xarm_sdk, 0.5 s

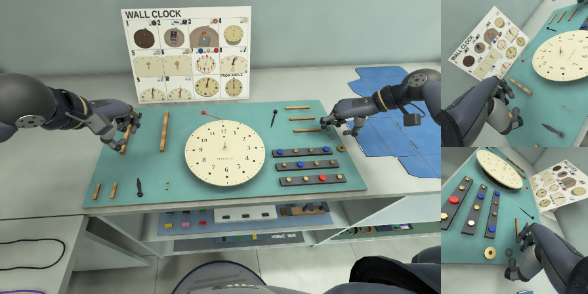R 487 -426 33, 0 1 -100, 46 89 1, 22, tips 17 21 106, 17 73 108, 6 43 75, -9 40 66, -22 39 60. L 455 167 140, 0 0 -100, -88 48 0, 11, tips 17 -29 107, 18 -65 108, 7 -44 74, -10 -41 66, -21 -39 60. Camera 123 -10 517, 59 -8 -80, -13 -99 0
right.set_servo_cartesian([487.3, -426.3, 32.6, 179.6, -0.2, 152.8])
right.set_gripper_position(197)
right.move_thumb(16.7, 21.0, 106.5)
right.move_index(16.9, 73.2, 107.7)
right.move_middle(6.4, 43.4, 74.6)
right.move_ring(-9.5, 40.2, 65.9)
right.move_little(-21.5, 39.4, 59.5)
left.set_servo_cartesian([455.2, 167.1, 139.6, 180.0, -0.1, -118.7])
left.set_gripper_position(94)
left.move_thumb(17.4, -28.7, 106.6)
left.move_index(17.7, -65.1, 107.6)
left.move_middle(6.5, -43.5, 73.9)
left.move_ring(-9.8, -40.5, 66.0)
left.move_little(-21.2, -38.9, 59.6)

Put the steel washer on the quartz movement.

right.set_servo_cartesian([489.1, -426.0, 14.3, 179.8, -0.1, 152.7])
right.set_gripper_position(130)
right.move_thumb(16.7, 26.0, 106.5)
right.move_index(16.9, 68.2, 107.7)
right.move_middle(6.4, 43.4, 74.7)
right.move_little(-21.4, 39.5, 59.5)
left.set_servo_cartesian([455.2, 167.2, 139.4, 179.9, -0.1, -118.7])
left.set_gripper_position(98)
left.move_thumb(18.0, -28.5, 106.6)
left.move_index(17.7, -65.3, 107.7)
left.move_middle(6.5, -43.5, 74.0)
left.move_ring(-9.9, -40.3, 65.6)
left.move_little(-20.9, -38.8, 59.7)
